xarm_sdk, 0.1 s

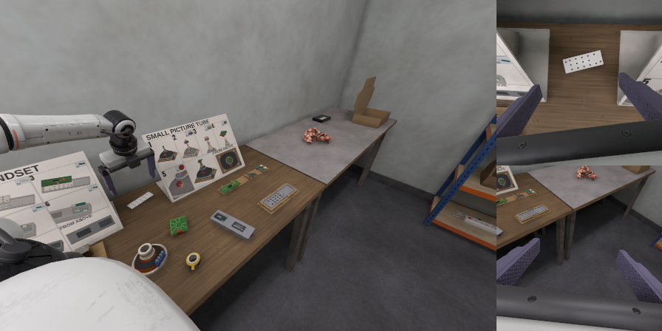R 426 -186 370, 70 46 -54, 56 -83 1, 128. L 283 718 137, -2 33 -94, 100 5 0, 128. Base. Head 39 33. Camera 139 56 557, 65 53 -55, 63 -78 0
right.set_servo_cartesian([425.7, -186.2, 370.1, 178.6, -57.2, 35.2])
right.set_gripper_position(850)
left.set_servo_cartesian([282.9, 718.1, 136.6, -179.9, -19.3, 92.7])
left.set_gripper_position(850)
base.move(0.0, 0.0, 0.0)
head.move(39.0, 33.1)

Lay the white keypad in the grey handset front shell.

right.set_servo_cartesian([425.9, -185.8, 370.2, 178.6, -57.2, 35.2])
left.set_servo_cartesian([285.2, 734.1, 110.1, -180.0, -17.5, 93.8])
left.set_gripper_position(757)
head.move(38.9, 33.0)
